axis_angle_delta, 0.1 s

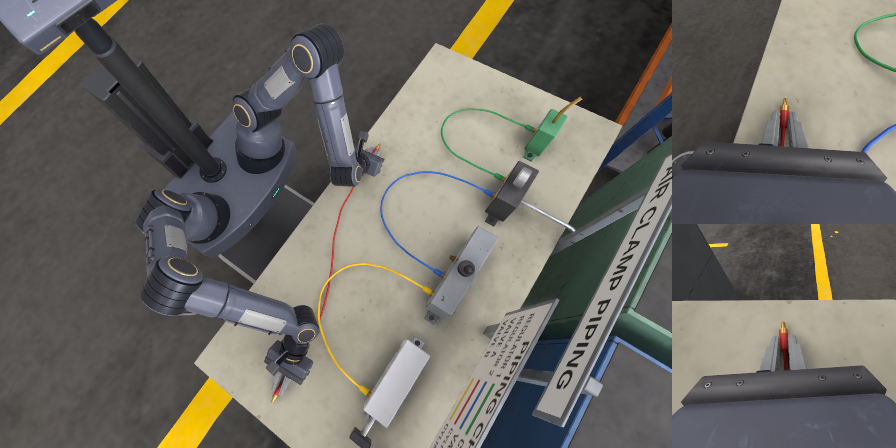R 560 -383 16, 9 -77 -63, -99 -12 0, 12. L 382 332 17, -9 74 -67, 99 11 0, 12. Base. Camera 715 -163 1062, -27 21 -94, 81 58 -10

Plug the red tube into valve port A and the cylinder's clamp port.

right position: 0.1 0.1 2.9; rotation: -0.02 0.03 1.00 1.3; gripper: 0.0
left position: 0.1 -0.1 2.9; rotation: 0.02 0.01 -1.00 1.3; gripper: 0.0
base: 0.0 0.0 0.0
